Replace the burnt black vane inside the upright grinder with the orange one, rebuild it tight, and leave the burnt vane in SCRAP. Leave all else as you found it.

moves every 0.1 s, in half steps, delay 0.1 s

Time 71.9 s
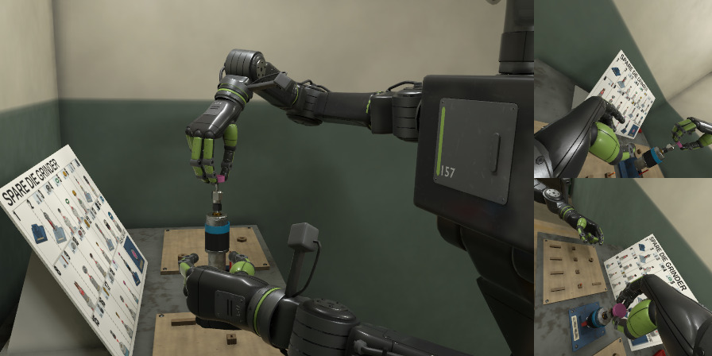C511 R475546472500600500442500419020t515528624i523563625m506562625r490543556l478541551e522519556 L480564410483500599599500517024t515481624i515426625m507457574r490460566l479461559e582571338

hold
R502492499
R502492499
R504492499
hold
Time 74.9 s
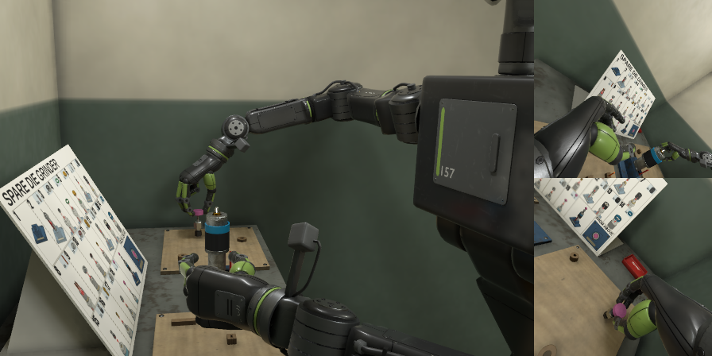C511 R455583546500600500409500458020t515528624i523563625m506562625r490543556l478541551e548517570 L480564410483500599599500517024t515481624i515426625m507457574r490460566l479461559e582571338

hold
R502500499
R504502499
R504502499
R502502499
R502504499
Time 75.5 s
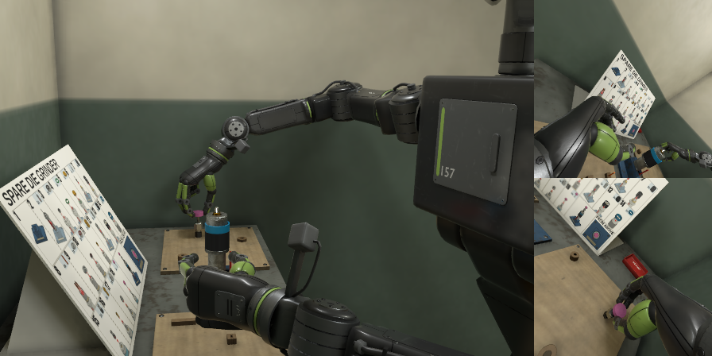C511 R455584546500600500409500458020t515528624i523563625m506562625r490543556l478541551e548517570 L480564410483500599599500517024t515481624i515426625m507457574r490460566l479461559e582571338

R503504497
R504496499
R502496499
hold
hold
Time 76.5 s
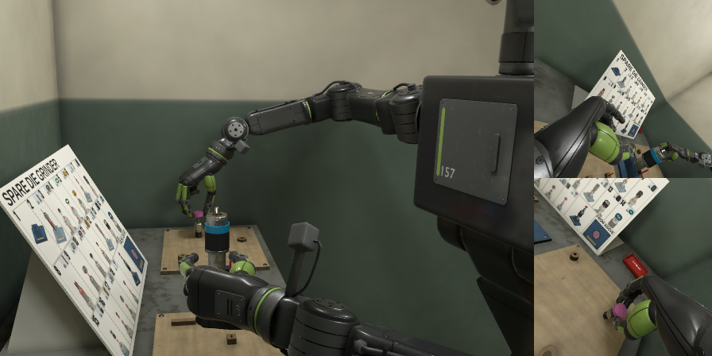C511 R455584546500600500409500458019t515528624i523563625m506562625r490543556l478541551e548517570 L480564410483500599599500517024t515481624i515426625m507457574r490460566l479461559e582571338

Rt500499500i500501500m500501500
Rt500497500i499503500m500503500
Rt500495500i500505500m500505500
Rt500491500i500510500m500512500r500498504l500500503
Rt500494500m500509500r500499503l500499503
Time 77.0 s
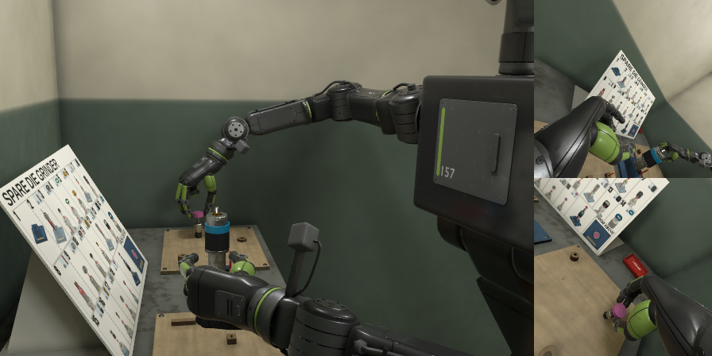C511 R455584546500600500409500458026t514524624i523566625m506565625r490543556l478541551e548517570 L480564410483500599599500517024t515481624i515426625m507457574r490460566l479461559e582571338

Rt501498500i500505500r500498507l501498506
Rm501501500r500499504l501499503
Rr500500504l500500503
Rr500500502l500500502
Rr500500502
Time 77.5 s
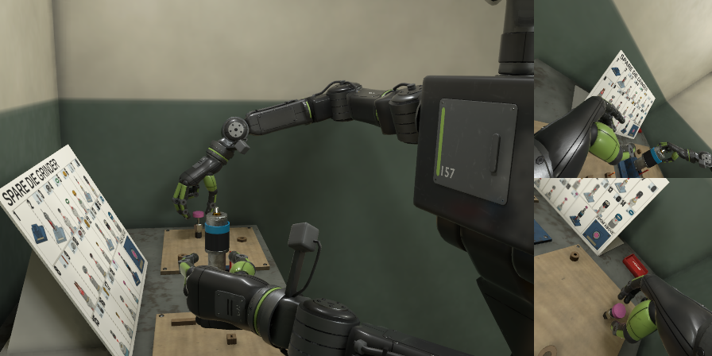C511 R455584546500600500409500458040t515519624i523574625m506574625r490541563l478540557e548517570 L480564410483500599599500517024t515481624i515426625m507457574r490460566l479461559e582571338

Rr500500502
Rr500500502l501500501
Rr500499501
R502490499r500499501
R502458499
R503424497
R510414481
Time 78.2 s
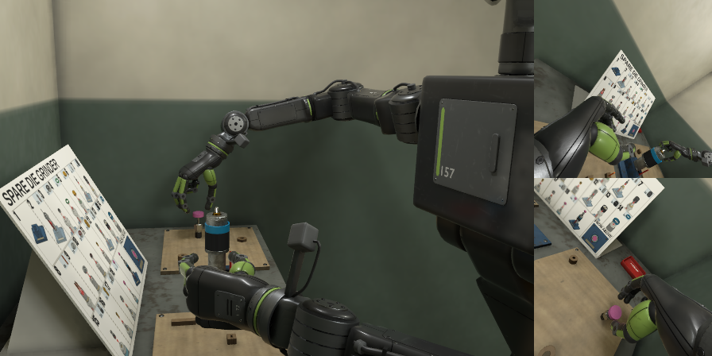C511 R455578546500600500409500458039t515519624i523574625m507574625r490540566l479540559e549517570 L480564410483500599599500517024t515481624i515426625m507457574r490460566l479461559e582571338

R515418462
R521426440
R527434422t500494500i500506500m500506500
R530444413t500489500i500511500m500511500
R528456409499494498500
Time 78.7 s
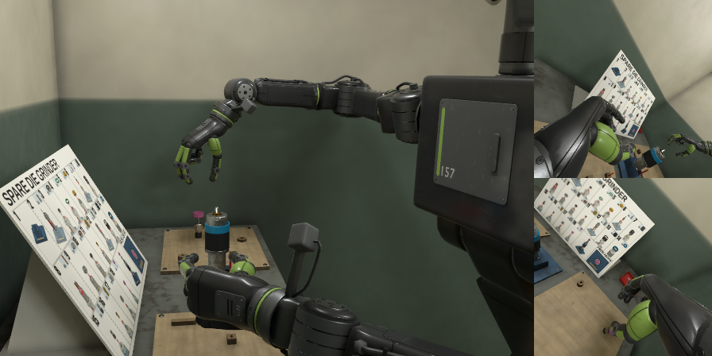C511 R460558531499600500409499458046t515517624i523577626m507578625r490540566l479540559e551515571 L480564410483500599599500517024t515481624i515426625m507457574r490460566l479461559e582571338

R529470405499484498500
R529482400500474500500
R529492396500470500500
R529500396500470500500
R529502394497470499500
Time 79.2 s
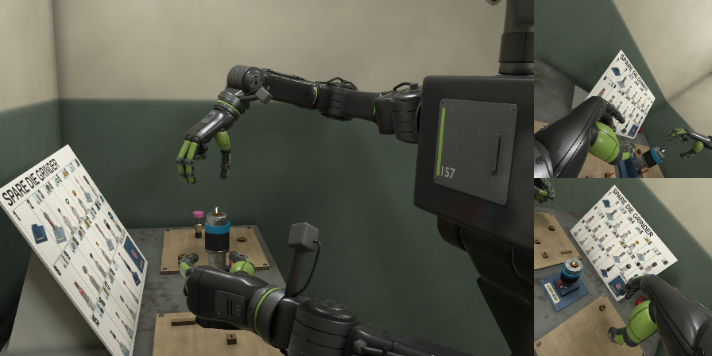C511 R467553504500600501419500441061t515509624i523585625m507585625r490540566l479540559e543517568 L480564410483500599599500517024t515481624i515426625m507457574r490460566l479461559e582571338

R527502396499470498500
R529504396500470500500e439512466
R528506398498470501500e440508464
R522520425498478501500
R514534455500486500500
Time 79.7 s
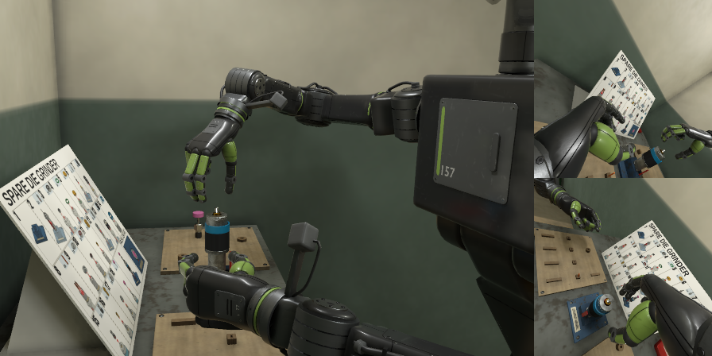C511 R474555476500600500439500421061t515509624i523585625m507585625r490540566l479540559e528521560 L480564410483500599599500517024t515481624i515426625m507457574r490460566l479461559e582571338

R509524479
hold
hold
hold
hold
hold
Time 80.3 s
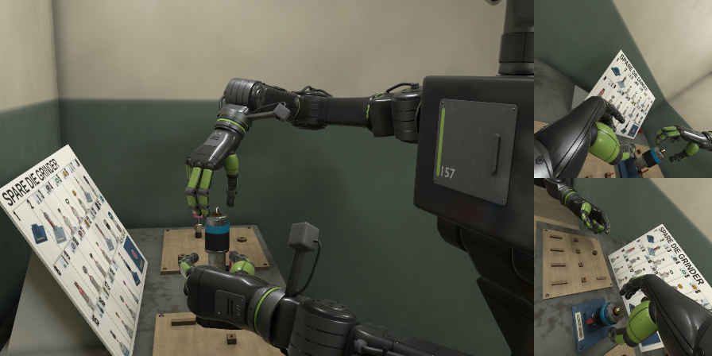C511 R475560472500600500442500419061t515509624i523585625m507585625r490540566l479540559e524522558 L480564410483500599599500517024t515481624i515426625m507457574r490460566l479461559e582571338

hold
R503498501
hold
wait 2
R504512499t500502500i500498500m500498500
R506528498
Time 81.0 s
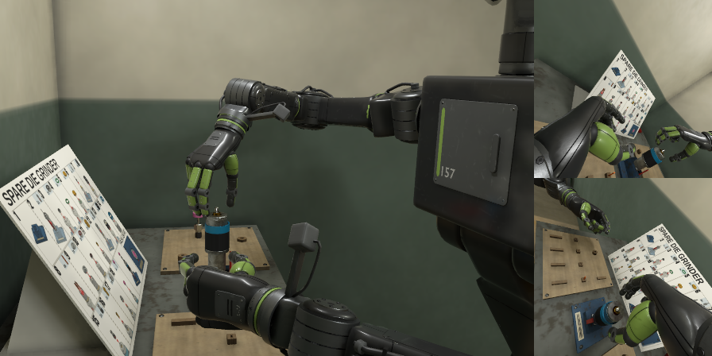C511 R475560472500600500442500419061t515509624i523585625m507585625r490540566l479540559e524522558 L480564410483500599599500517024t515481624i515426625m507457574r490460566l479461559e582571338

R506534498t500501500i500499500
R504536499
R502536499
R503532501
R504518499
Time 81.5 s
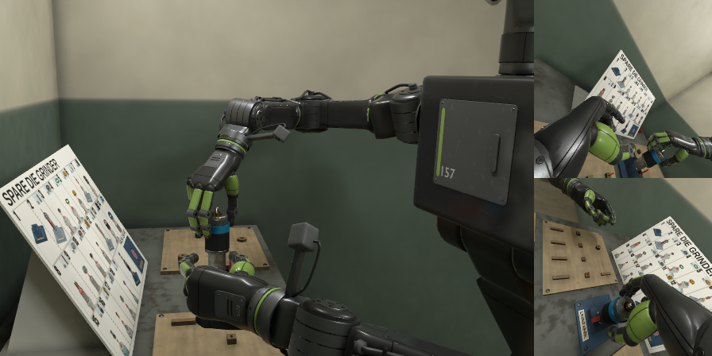C511 R475570472500600500442500419058t515510624i523583625m507583625r490540566l479540559e525525558 L480564410483500599599500517024t515481624i515426625m507457574r490460566l479461559e582571338

hold
R504498499
Rt500505500i500495500m500495500
hold
R502498499t500505500i500495500m500495500
Rt500504500i500495500m500495500
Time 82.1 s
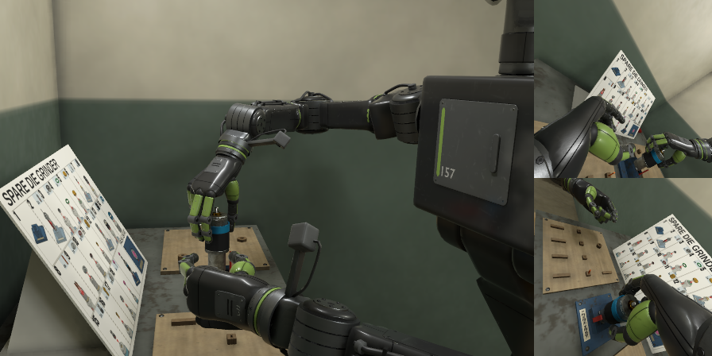C511 R475572472500600500442500419051t515513624i523580625m507580625r490540566l479540559e525525558 L480564410483500599599500517024t515481624i515426625m507457574r490460566l479461559e582571338

Rt500504500i500495500m500495500
Rt500504500i500495500m500495500
Rt500504500i500495500m500495500
Rt500502500i500498500m500499500
Rt500508499i500497499m500497499r500500498l500500499
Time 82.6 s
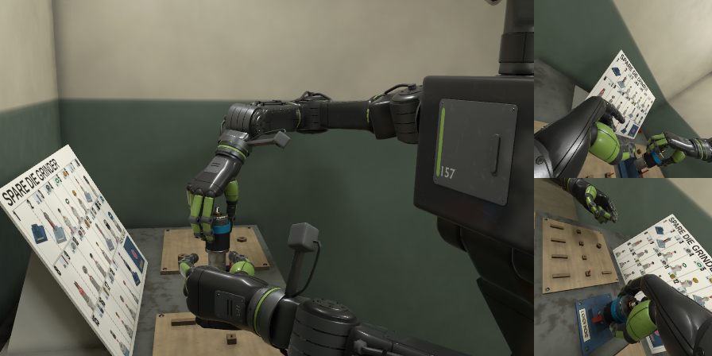C511 R475572472500600500442500419041t515517624i524574626m507574626r490540566l479540559e525525558 L480564410483500599599500517024t515481624i515426625m507457574r490460566l479461559e582571338

Rt501514498i499494499m500495498r500500497l500500497
Rm500493498
Rt501515498i499491499m500492498r500500497l501501498
Rr500500497l501501498
Rt501514497i499491498l501501498
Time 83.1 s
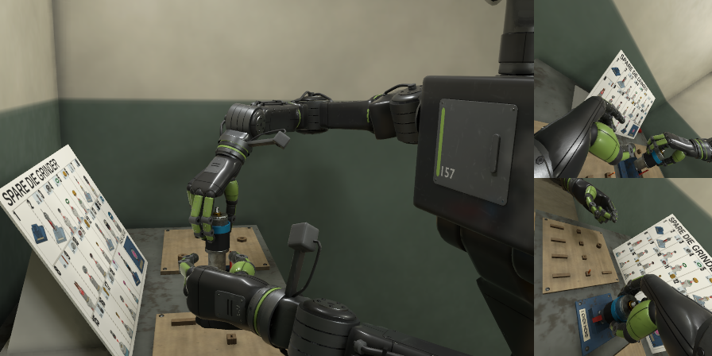C511 R475572472500600500442500419039t515519624i524574626m507574625r490540563l479540556e525525558 L480564410483500599599500517024t515481624i515426625m507457574r490460566l479461559e582571338

Rr500500497l500500498
hold
Rr500501497l500500498
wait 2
R502486499r500501498l500501498
R502472499
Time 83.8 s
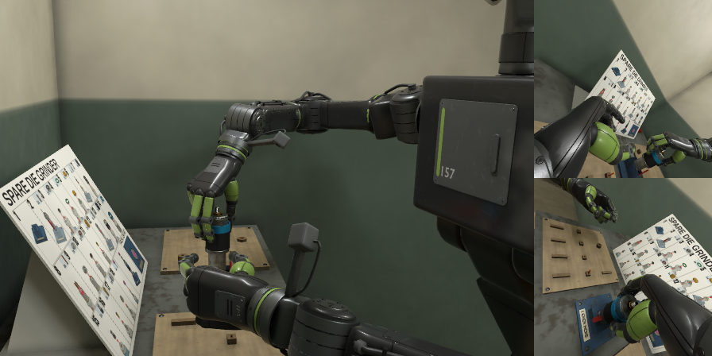C511 R475572472500600500442500419039t515519624i524573625m507573625r490541558l479541552e525525558 L480564410483500599599500517024t515481624i515426625m507457574r490460566l479461559e582571338

R502456499
R504444499r500502499
R504440499
R501442497
R501442497
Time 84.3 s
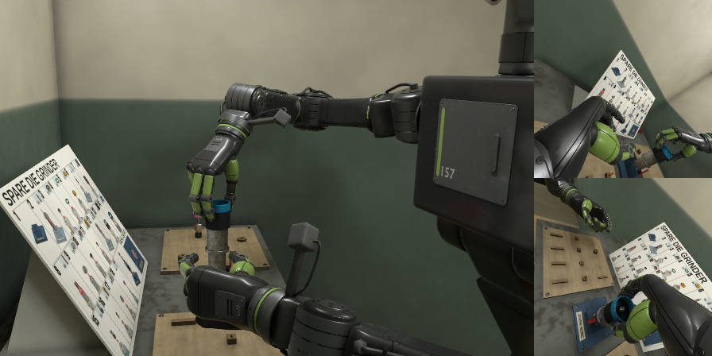C511 R475561472500600500442500419039t515519624i524573625m507573625r490543556l478542551e525523558 L480564410483500599599500517024t515481624i515426625m507457574r490460566l479461559e582571338

R501444502
R493460525
R482480552
R471498578
R465510596
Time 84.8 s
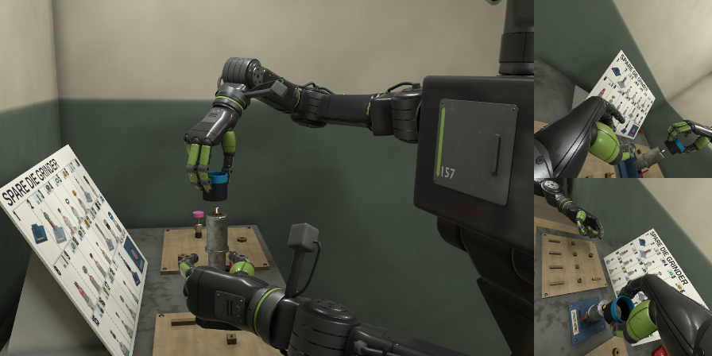C511 R473549478500600500442500419039t515519624i524573625m507573625r490543556l478542551e526521559 L480564410483500599599500517024t515481624i515426625m507457574r490460566l479461559e582571338

R464516603
R464518603
R465520596
R467528591
R473544578
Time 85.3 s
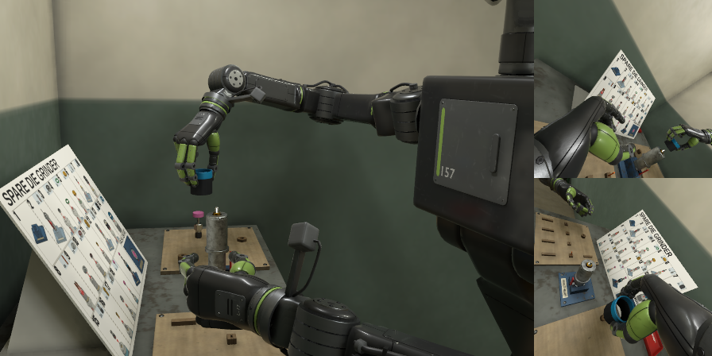C511 R462554506500600500442500419039t515519624i524573625m507573625r490543556l478542551e537519566 L480564410483500599599500517024t515481624i515426625m507457574r490460566l479461559e582571338

R478560565
R483578550
R490592539
R492596529
R494590522
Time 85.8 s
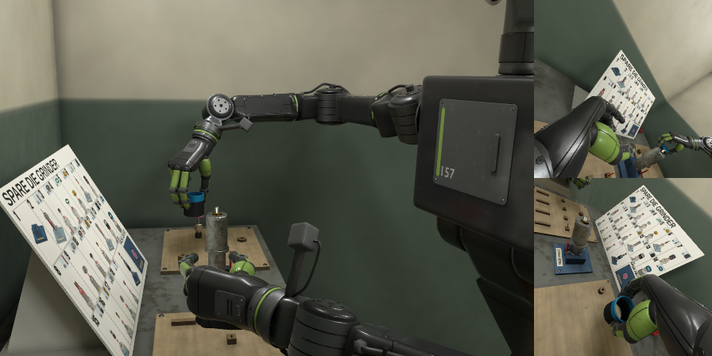C511 R456573523501600500442500419039t515519624i524573625m507573625r490543556l478542551e539520566 L480564410483500599599500517024t515481624i515426625m507457574r490460566l479461559e582571338

R498568512
R501544504
R504522499
hold
hold
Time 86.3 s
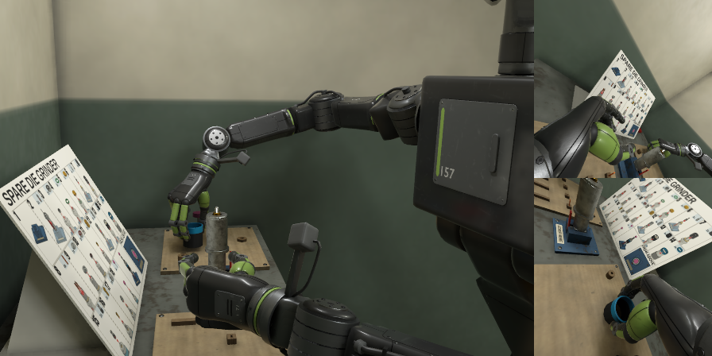C511 R455591526500600500442500419039t515519624i524573625m507573625r490543556l478542551e537523565 L480564410483500599599500517024t515481624i515426625m507457574r490460566l479461559e582571338

hold
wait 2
R502498499
R502502499
R504504499
R504504499
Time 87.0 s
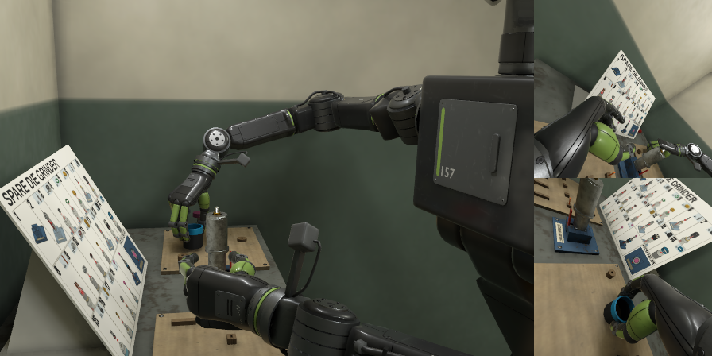C511 R455591526500600500442500419039t515519624i524573625m507573625r490543556l478542551e536523565 L480564410483500599599500517024t515481624i515426625m507457574r490460566l479461559e582571338

R504504499
R502504499
R502504499
R502496499
hold
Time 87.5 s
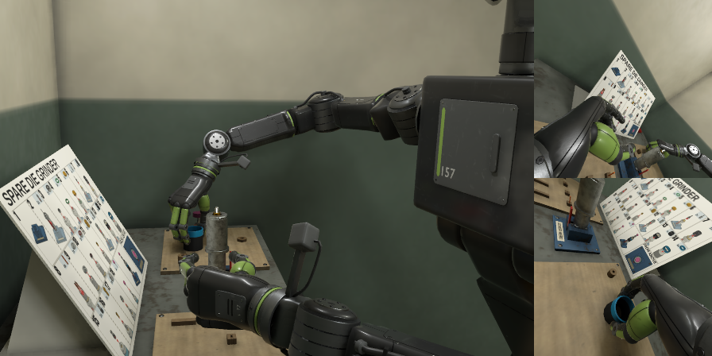C511 R455592526500600500442500419039t515519624i524573625m507573625r490543556l478542551e536524565 L480564410483500599599500517024t515481624i515426625m507457574r490460566l479461559e582571338

hold
R504498499
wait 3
R502496499t501512498i499494499m500495498
Rt500504500i500498500m500498500
Rt500499500i500501500m500501500
Rt500497500i500503500m500503500
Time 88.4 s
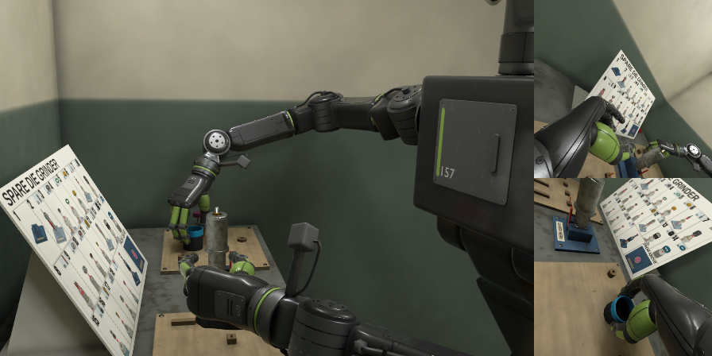C511 R455592526500600500442500419040t515518624i524573625m507573625r490543556l478542551e536524565 L480564410483500599599500517024t515481624i515426625m507457574r490460566l479461559e582571338

Rt500495500i500505500m500505500
Rt500490500i500511500m500511500r500498504l500499504
Rt500493500i500508500m500509500l500499503
Rt500497500m500505500r500498507l501498505
Rr500500504l500500503
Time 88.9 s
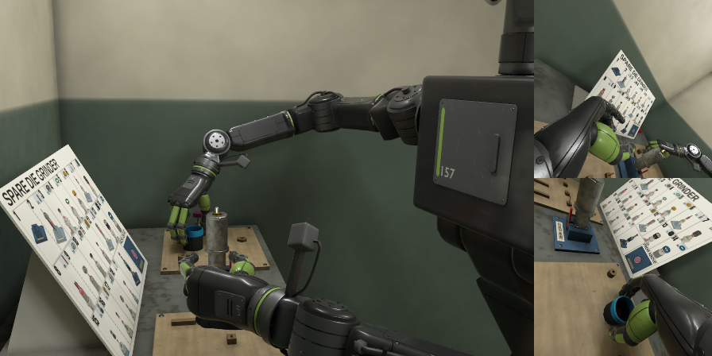C511 R455592526500600500442500419059t515509624i524584626m507583625r490541559l478541553e536524565 L480564410483500599599500517024t515481624i515426625m507457574r490460566l479461559e582571338

Rr500500504l500500503
Rl500500503
Rr500500502l500500502
Rr500500502
Rl501499501
Rr500499501l501499501
R504492499
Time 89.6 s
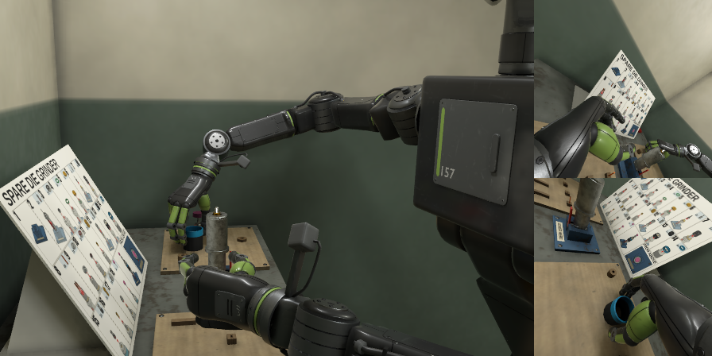C511 R455592526500600500442500419060t515509624i524584625m507584625r490541566l479539559e536524565 L480564410483500599599500517024t515481624i515426625m507457574r490460566l479461559e582571338

R504462499
R501430497
R503416492
R510416483
R517416467
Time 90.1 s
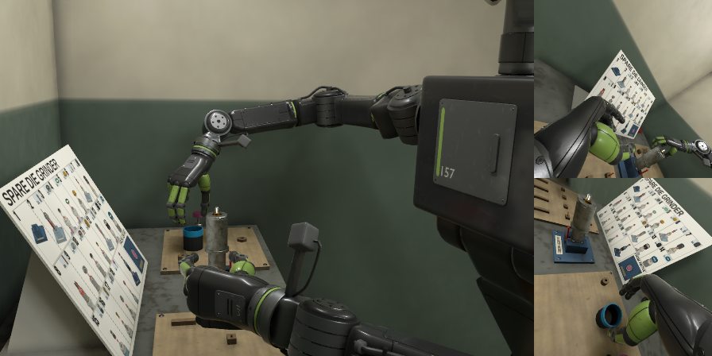C511 R455578525500600500442500419060t515509624i524584625m507584625r490540566l479539559e538521566 L480564410483500599599500517024t515481624i515426625m507457574r490460566l479461559e582571338

R523418454
R526424447
R526430442
R529442437t500505500i500498500m500497500r500500499
R530456430t500503500i500497500r499500500
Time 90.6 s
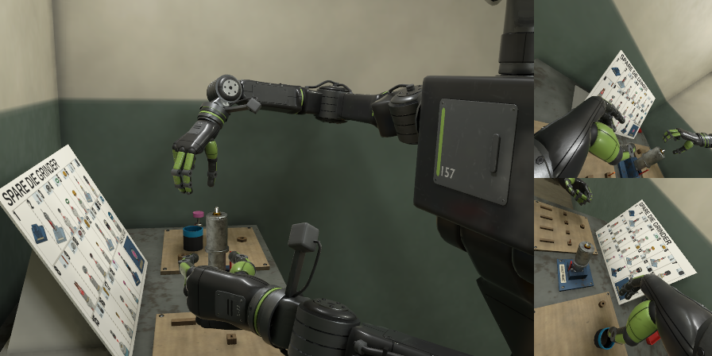C511 R461558512500600501442500419060t515509624i524584625m507584625r490540566l479539559e539519567 L480564410483500599599500517024t515481624i515426625m507457574r490460566l479461559e582571338

R531472421t500505500
R533484416t499500500i499500500
R533492411t500499500i500499500
R535496409t500499500
R536500406e457512474
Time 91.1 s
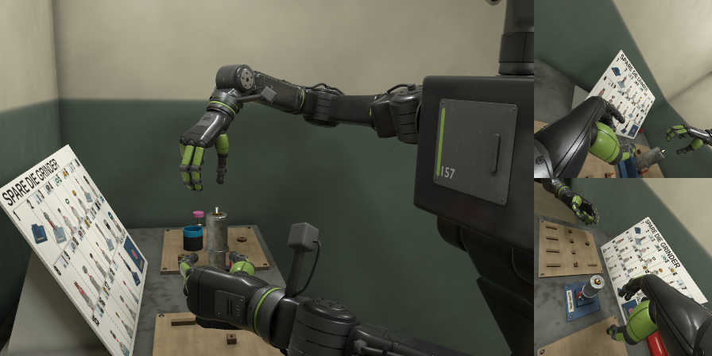C511 R469553489500600501442501419054t515512624i524582625m507582625r490540566l479539559e533521564 L480564410483500599599500517024t515481624i515426625m507457574r490460566l479461559e582571338

R534504413e455508468
R525518438498498501500
R516532465
R509524486
hold
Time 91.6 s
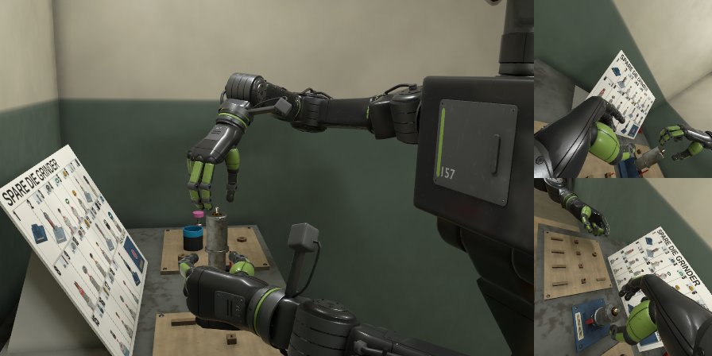C511 R476558472500600500442500418054t515512624i524581625m507582625r490540566l479539559e525524558 L480564410483500599599500517024t515481624i515426625m507457574r490460566l479461559e582571337

hold
hold
R501506497500538500500
R501514497502578499500
R502516499503590501500
R500516500501590502500
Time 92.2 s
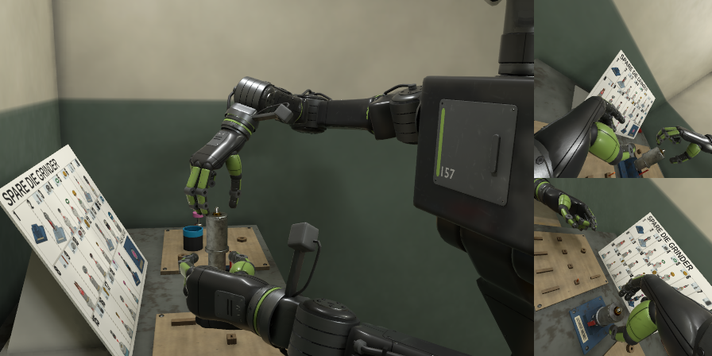C511 R475560472501600500422501438054t515512624i524581625m507582625r490540566l479539559e523525557 L480564410483500599599500517024t515481624i515426625m507457574r490460566l479461559e582571337

R499516498501590502500
R499514498503586501500t500505500i500495500m500495500
R501508497503554501500
Ri500495500m500495500
Rt500504500i500495500m500495500
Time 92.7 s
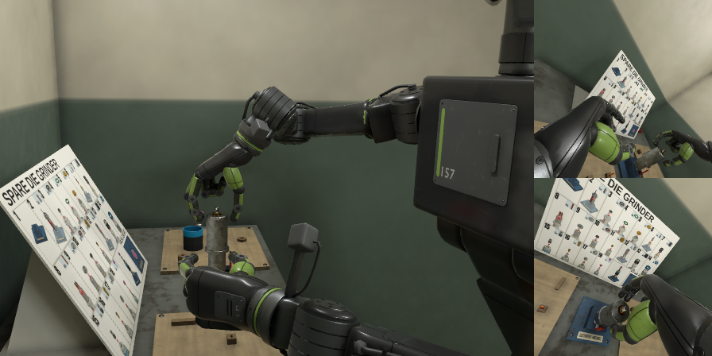C511 R475564472500600499400500507047t515516624i524577626m507578625r490540566l479539559e512530545 L480564410483500599599500517024t515481624i515426625m507457574r490460566l479461559e582571337

Rt500504500i500495500m500495500
Rt500504500i500494500m500495500
Rt500504500i500494500m500495500
Rt500504500i500494500m500494500
Rt500508499i499496499m500496499
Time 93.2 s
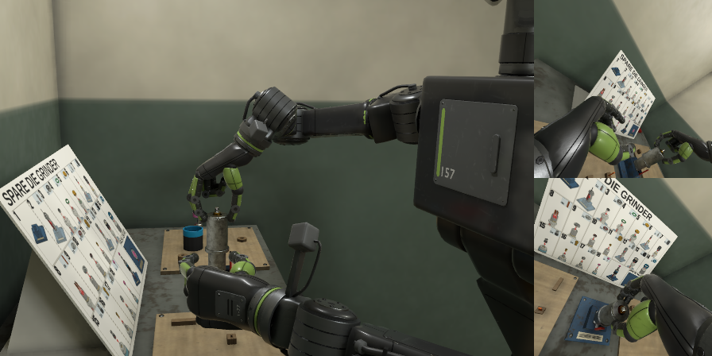C511 R475564472500600500400500508035t515520625i524570626m507571626r490540566l479539559e512530545 L480564410483500599599500517024t515481624i515426625m507457574r490460566l479461559e582571337

Rt502525494i498490497m499490496r500501498l500500498
Rt504539485i497483494m499484492r501500497
Rt505541483i498480493m499481491l501500497
Rt505541482i497477492m500479491r500500497
Rt505540483r500500497l501501498
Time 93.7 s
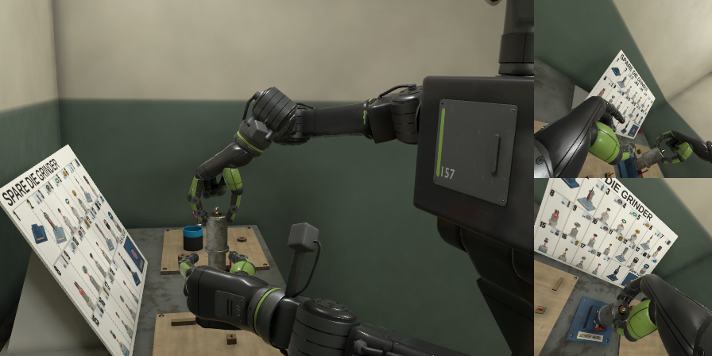C511 R475565472500600500400500508030t515524624i524569625m506570625r490540563l479539557e512530545 L480564410483500599599500517024t515481624i515426625m507457574r490460566l479461559e582571337

R502496499500498500500r500500497l501501498
R502496499500484500500r500500497l500500498
R502496499500470500500l500500498
R503496501500466500500t503541482r500501497l500500498
R504498499498464501500e524484527
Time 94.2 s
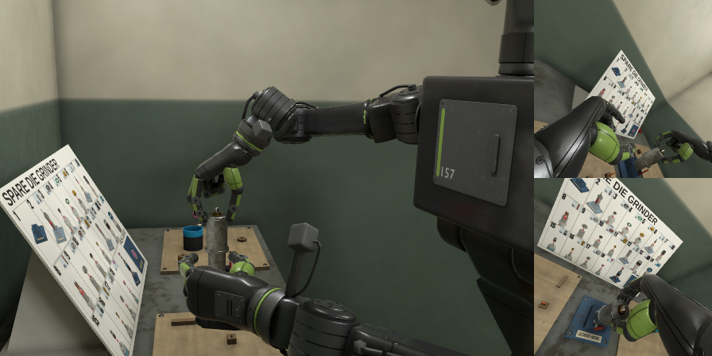C511 R475564472500600500400500496030t518523624i524569625m507569625r490540559l479540554e514530548 L480564410483500599599500517024t515481624i515426625m507457574r490460566l479461559e582571337

R504498499498462501500t498541482m499481492l500501498
R504496499500464500500r499501499
R504496499500478500500
Rt492540482r499501499l500501499
hold
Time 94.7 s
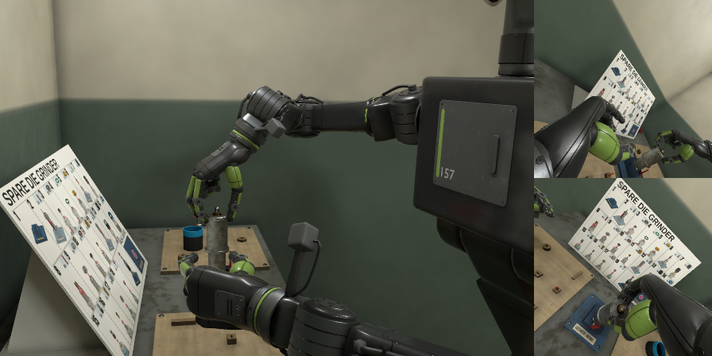C511 R475564472500600500405500468029t524524624i522569625m506567625r490541557l478541551e519527553 L480564410483500599599500517024t515481624i515426625m507457574r490460566l479461559e582571337

Rt491540482r500502499
hold
Rt489540482
R505496496
hold
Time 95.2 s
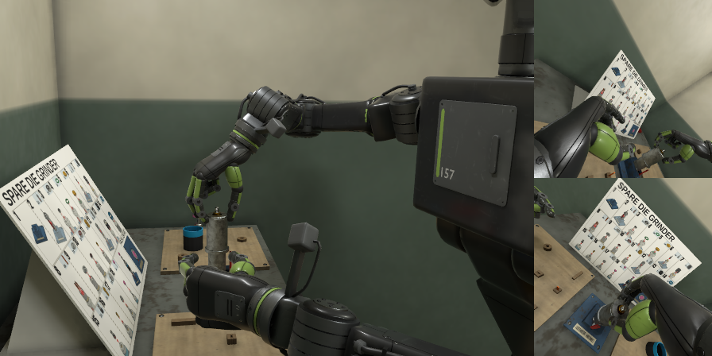C511 R475564472500600500405500468030t521523624i522569625m506568625r490543556l478542551e520527554 L480564410483500599599500517024t515481624i515426625m507457574r490460566l479461559e582571337

R506496498t490541482i499477492
hold
hold
Rt496540483i497479493m500478491
hold
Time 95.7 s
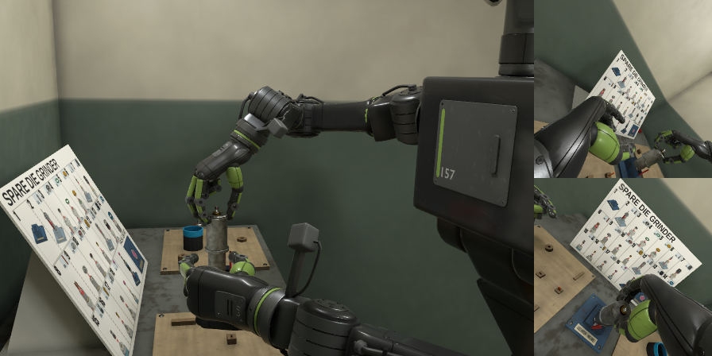C511 R475564472500600500405500468029t507524623i525566625m506571625r490543556l478542551e519527553 L480564410483500599599500517024t515481624i515426625m507457574r490460566l479461559e582571337

Rt509538484i497483494m499476490
Rt513538485
R501496504502496499500t514536486i497486495m498478492
R503496503502464499500t513532489i497489496m498481493
R503498503501430497500t513529491i497490497m498482494
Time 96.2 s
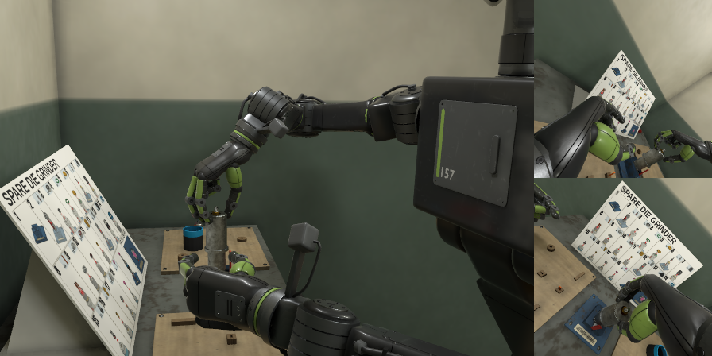C511 R475564472500600500407500462029t504524623i525565625m508571625r490543556l478542551e520527554 L480564410483500599599500517024t515481624i515426625m507457574r490460566l479461559e582571337

R503498501499414498500t511527492i497490497m498484495
R501498502499410498500t508526492m499483494
R501498502499410498500t505525493m499484495
R502498499499408498500t502524493m500486495
R502498499499406498500t501523493i498489497m499487496
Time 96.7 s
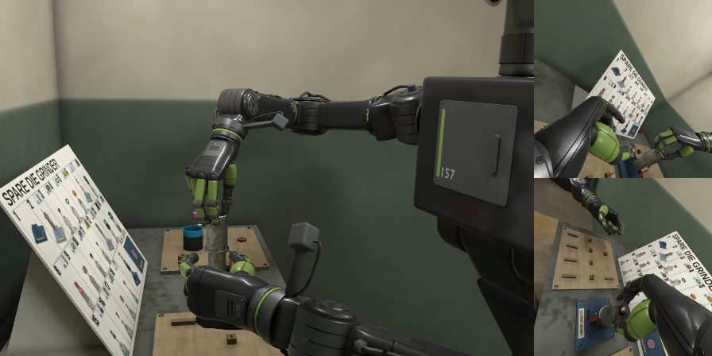C511 R475564472500600501464501407031t515523624i525568625m506570625r490543556l478542551e524526557 L480564410483500599599500517024t515481624i515426625m507457574r490460566l479461559e582571337

R502498499499400498500
R502498499498394501500t501523494e443518439
R502498499498390501500
R502498499500390500500t501520495i498490498m500489497
R504498499501424497500t500510498i499496499m500495499
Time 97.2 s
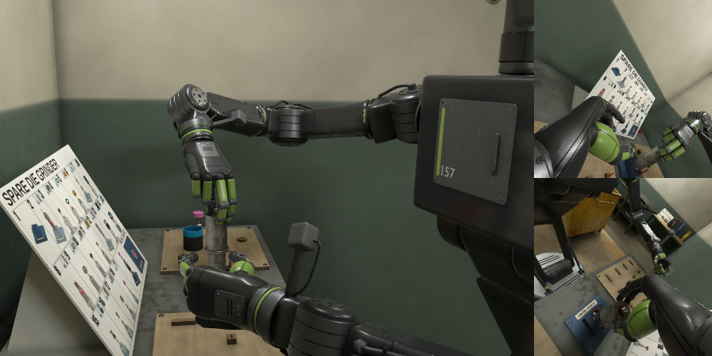C511 R475564472499600499558500419031t515522624i524568625m505570625r490543556l478542551e511531544 L480564410483500599599500517024t515481624i515426625m507457574r490460566l479461559e582571338

R504498499502468499500t499500500i500501500m500501500e480494471
Rt499498500i500503500m500503500
Rt499496500i500504500m500505500
R502498499t500492500i500511500m500510500r500499502l500499501
Ri500509500m501507500r500498506l501498505
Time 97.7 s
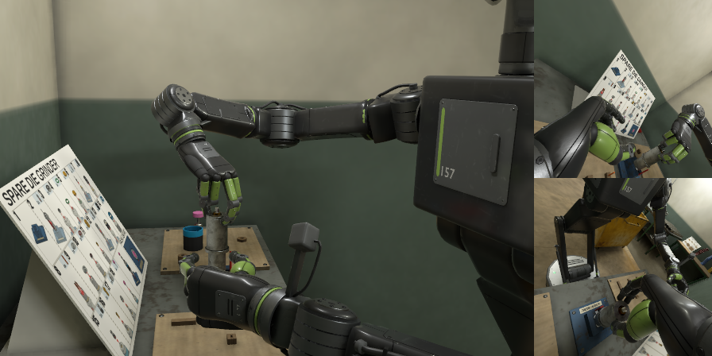C511 R475564472500600500576500435039t515519624i524572626m505574626r490543556l478542551e506531536 L480564410483500599599500517024t515481624i515426625m507457574r490460566l479461559e582571337

Rt500496500i500505500r500499504l500499504
R502498499500502500500t500500499r500497504l500500504
R504498499500534500500t500501500r500498504l500499504
R504498500503578501500l501499504
R503498503503602501500l501499503
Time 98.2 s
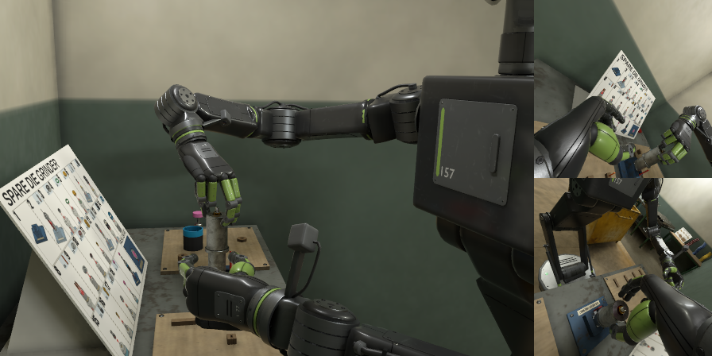C511 R475564472500600500562500422050t515514624i524579626m506580626r490540563l478539557e507531538 L480564410483500599599500517024t515481624i515426625m507457574r490460566l479461559e582571337

R503496501501608502500r500500502
R502496499499606503500
R502496499499602503500r500501501
R504498499498596501500
R503498497498590501500
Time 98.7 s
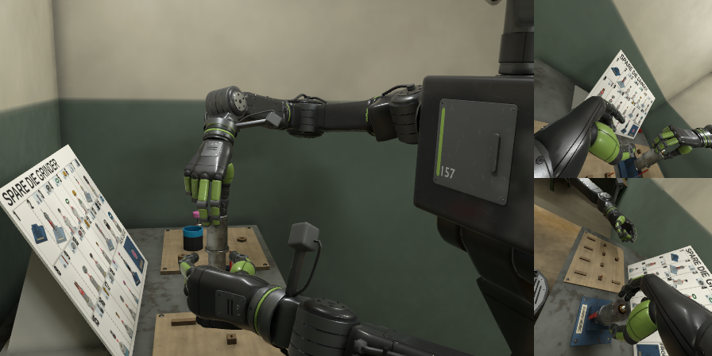C511 R475564472500600501469501405050t515514625i524579626m506580626r490540566l479539559e522527555 L480564410483500599599500517024t515481624i515426625m507457574r490460566l479461559e582571338

R503498497501588502500e504488505
R502496499501588502500
R502496499501590502500
R503496497500596500500
R501496497500604500500
